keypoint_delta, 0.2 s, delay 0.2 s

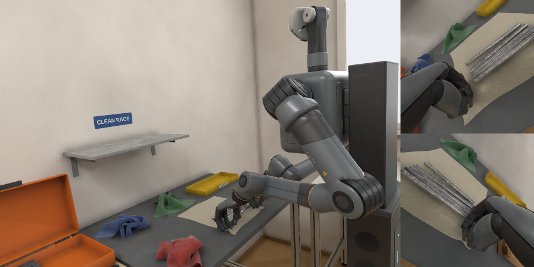R 210 488 1137, -1 100 2, -78 -2 63, 0, tips 18 46 118, 25 59 122, 6 60 122, -14 63 121. L 74 489 973, -2 100 2, 78 3 -63, 0, tips 18 -45 118, 24 -56 122, 6 -59 122, -14 -60 121. Base. Camera 502, -1 13 99, 100 8 0

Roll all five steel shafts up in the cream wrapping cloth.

R500500500t502513495i499489496m500493499r500495500 L499500501501500499501500499t500499502i500500501m500500501r500502500 B500500500
